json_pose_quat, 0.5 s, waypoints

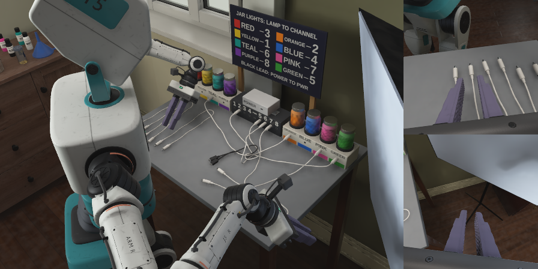R 471 -350 952, 65 0 -76, 0 -100 0, 17. L 256 375 841, -61 -36 -71, -51 86 -1, 26. Base. Camera 120 -908 1801, 16 77 -62, 96 -27 -9
{"right": {"position": [0.471, -0.350, 0.952], "rotation": [0.000, -0.939, 0.002, -0.344], "gripper": 0.017}, "left": {"position": [0.256, 0.375, 0.841], "rotation": [0.369, 0.241, -0.892, 0.103], "gripper": 0.026}, "base": [0.000, 0.000, 0.000]}

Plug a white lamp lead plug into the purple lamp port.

{"left": {"position": [0.209, 0.350, 0.797], "rotation": [0.369, 0.247, -0.890, 0.104]}}
